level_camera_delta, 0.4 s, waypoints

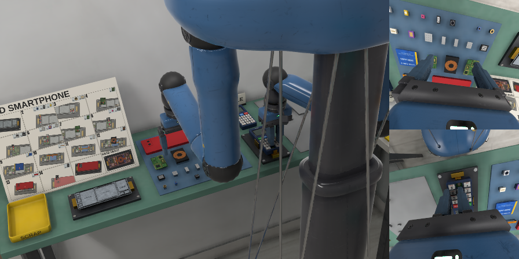R 173 957 1287, 0 100 0, -94 0 -34, 19. L -129 923 1244, 0 100 0, -94 0 -34, 94. Base. Camera 1006, -5 57 82, 100 9 0

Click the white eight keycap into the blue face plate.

R500506500500501500500 L500500500 B501500500
